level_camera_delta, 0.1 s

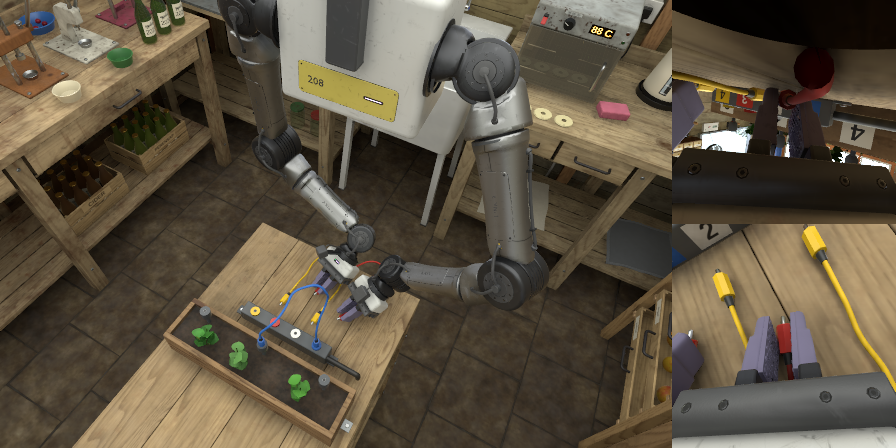R 2 1062 601, -60 61 -51, -65 0 76, 14. L 69 1062 523, -71 61 -34, 44 0 -90, 14. Base. Camera 1085, 3 79 61, 100 -4 0

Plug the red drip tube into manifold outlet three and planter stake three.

R498494501500500500487 L500495499500500500486 B500500500
